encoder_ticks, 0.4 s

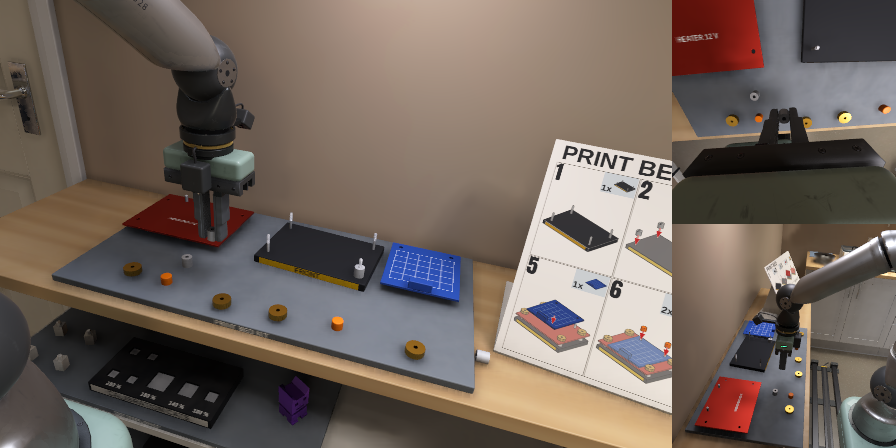R joints 45 -5 31 131 3 53 -15, 354 -69 945, 0 0 -100, -1 -100 0, 15. Torso joints 424. Camera -142 -354 1261, 87 18 -46, 25 -96 9
2557,1996,2401,3540,2082,2648,1877,15,424

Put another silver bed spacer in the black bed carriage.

2583,2155,2458,3361,1973,2698,1966,0,424
